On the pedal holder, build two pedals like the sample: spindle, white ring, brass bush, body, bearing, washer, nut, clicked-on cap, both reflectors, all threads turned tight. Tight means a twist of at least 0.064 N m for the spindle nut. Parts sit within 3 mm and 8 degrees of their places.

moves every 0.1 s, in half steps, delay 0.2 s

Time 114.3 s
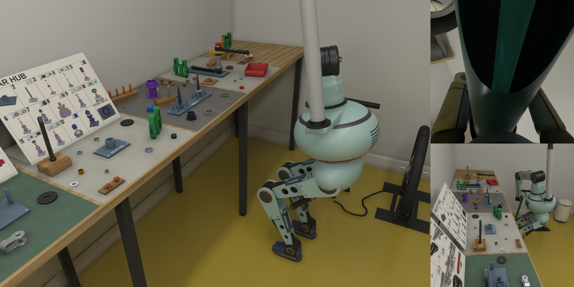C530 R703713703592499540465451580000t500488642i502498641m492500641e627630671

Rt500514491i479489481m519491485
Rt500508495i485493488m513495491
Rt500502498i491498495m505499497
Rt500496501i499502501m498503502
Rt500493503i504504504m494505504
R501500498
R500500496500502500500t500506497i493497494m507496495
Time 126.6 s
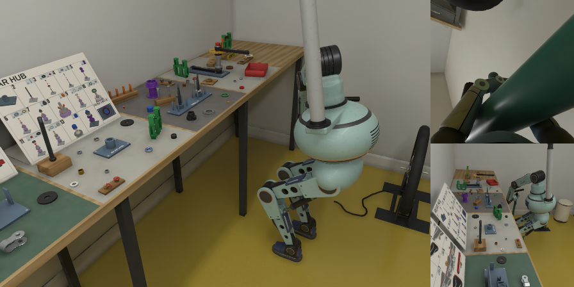C530 R683725717598494518482502598020t500512635i475506633m498484640e609654664

R502510534499488506500m537496463
R502512534497484505500
R500514533497482505500t500510491
R497512530498480504500
R496514522498476504500
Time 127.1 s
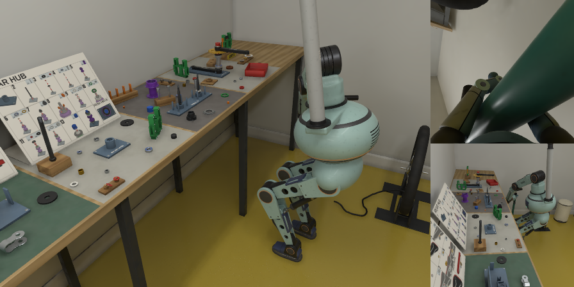C530 R684728725596498526474502596022t500513634i474506633m498483640e611658661

R494514517499474502500
R494512513500474500500
R493510510502474501500
R492508507502474501500
R492508507502476501500
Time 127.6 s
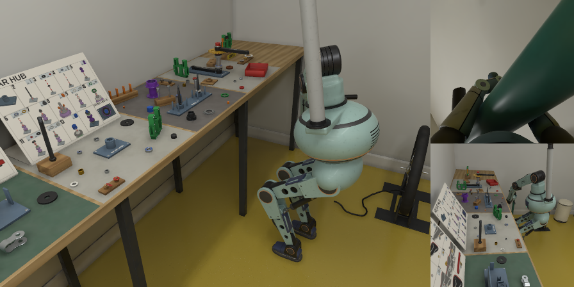C530 R683730731589500545455503589021t500513634i474506633m498483640e613654663

R495506502503480499500
R499504497503482499500
R506502492504484502500m537497464
R512498484506488505500t500510490
R518496475508492506500m536497465
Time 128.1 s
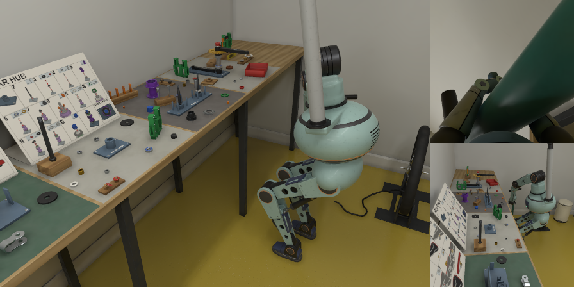C530 R681731733579500561439502579022t500513635i474505632m499483639e616652664

R524494472508496506500i490474475m536497466
R529494467508498506500t500509492
R532494464510498507500t500508493
R536496460510498507500
R535496459510498507500m536499466
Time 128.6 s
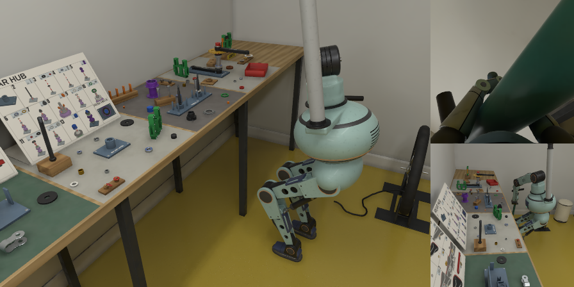C530 R687730726577500564436494576024t500514633i473505632m499482639e622647666

R536498455511500510500i492476477m535500468
R538498456513500510500i493477480m534502471
R538500456515500509500
R537500458517500510500
R535502459516500512500
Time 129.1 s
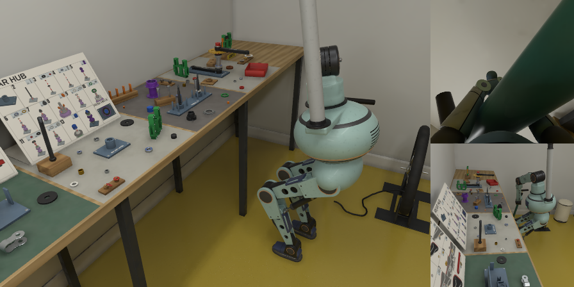C530 R697728716576501564437483575027t500516632i471503630m501480637e631644664

R533504462516498512500t500507493
R530504463516498512500t500506494m534500469
R527504466516500512500
R522504473516500512500
R519504478515500511500i494477480
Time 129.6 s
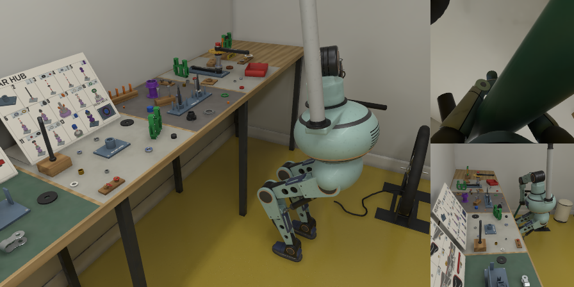C530 R706728706576501565439468572027t500515633i471503629m501479636e639643661

R514504484512500508500
R507504490510502507500
hold
hold
R500502500
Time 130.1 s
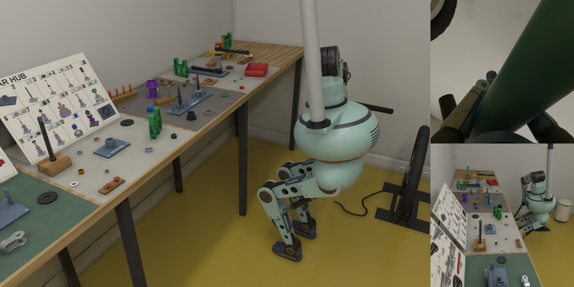C530 R709728701576501565441461570028t500516632i471503629m501479636e643643659

hold
hold
R498498499
R498494499
R500488500507500503500
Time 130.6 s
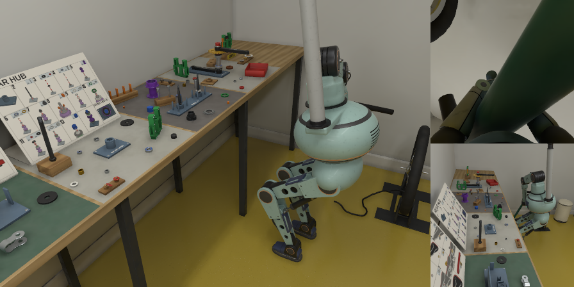C530 R710729701576501565441460570027t500515632i471503629m501479636e643643659

R501482503
R501474503
R501470503
R502470501
R500472500
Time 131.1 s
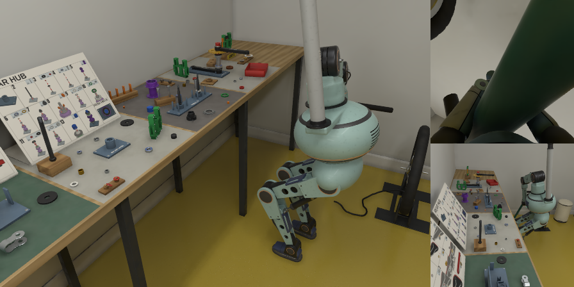C530 R709725701576498565440460569027t500515632i471502629m501479636e643641660

R500474500
R500474500
R502478501
R500484500
hold
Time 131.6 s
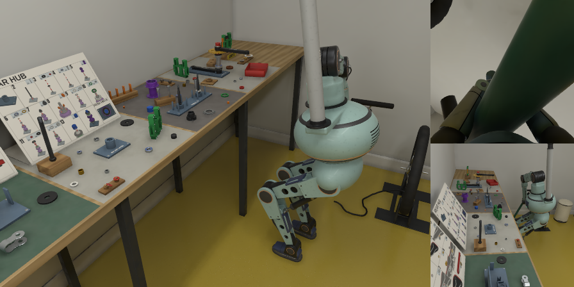C530 R709719701576497565440460569028t500515631i471502629m501479636e644636662

R499494502
hold
R500496500503500512500
R500494500502500514500
R500494500502500514500
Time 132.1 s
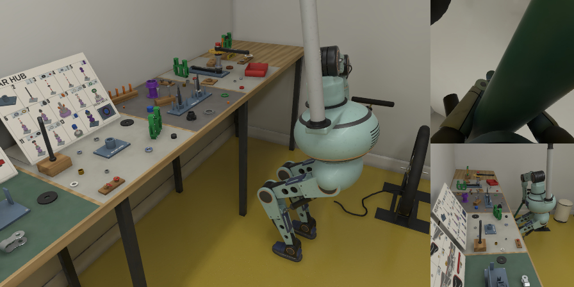C530 R709719701576498565440460569027t500515632i471502629m501479636e644635662

R500496500502500514500
R500496500
hold
hold
R497496497503502512500
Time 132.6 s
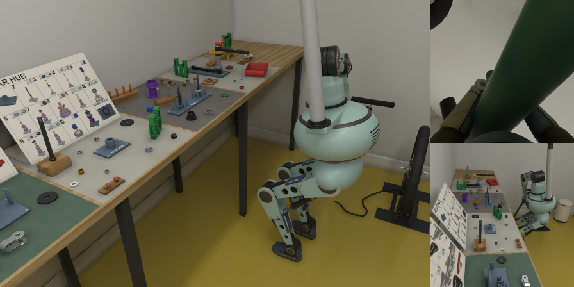C530 R710719701576500565441458569028t500515631i471502629m501479636e644634663

R493496490501504512500
R491496482502508510500
R488494474502512510500
R482496467502514510500
R477496463502518510500
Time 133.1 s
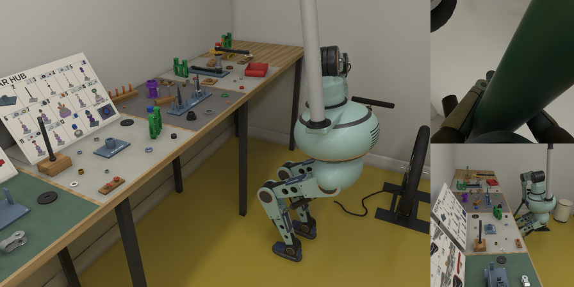C530 R708719698579500561444457571028t500515632i471502629m501479636e641634664

R475496460502520510500
R470496455502522510500
R466498454502524510500
R466496454502524510500
R465496453504524511500
